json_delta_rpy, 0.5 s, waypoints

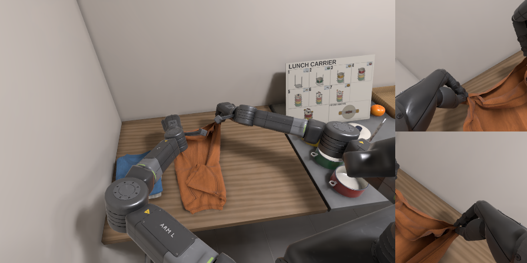R 747 6 74, 34 14 -93, 94 0 34, 0, tips 14 40 125, 24 47 125, 2 48 125, -10 43 56, -22 42 51. L 745 205 81, 48 -6 -87, -87 6 -49, 0, tips 13 -43 125, 23 -45 124, 5 -52 126, -10 -43 56, -22 -42 51. Base. Camera 15 307 764, 69 -19 -69, -30 -95 -4

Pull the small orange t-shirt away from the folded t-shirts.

{"right": {"position": {"x": 0.0, "y": -0.2, "z": 0.1}, "thumb": {"thumb_x": 2.5, "thumb_y": 23.0, "thumb_z": -9.4}, "index": {"index_x": -4.1, "index_y": -9.6, "index_z": -4.2}, "middle": {"middle_x": 2.9, "middle_y": -9.2, "middle_z": -5.2}, "ring": {"ring_x": -0.4, "ring_y": -0.6, "ring_z": -0.2}, "little": {"little_x": 0.5, "little_y": -0.2, "little_z": 0.3}}, "left": {"position": {"x": 6.3, "y": 0.8, "z": 2.6}, "rotation": {"roll": -0.4, "pitch": 0.8, "yaw": -2.0}, "thumb": {"thumb_x": 4.1, "thumb_y": -21.3, "thumb_z": -8.8}, "index": {"index_x": -2.3, "index_y": 6.0, "index_z": -2.4}, "middle": {"middle_x": -0.3, "middle_y": 12.2, "middle_z": -6.3}, "ring": {"ring_x": -0.4, "ring_y": 0.4, "ring_z": 0.0}, "little": {"little_x": 0.5, "little_y": 0.2, "little_z": 0.1}}, "base": {"forward": -0.3, "left": -0.1, "turn_left": 0.0}}
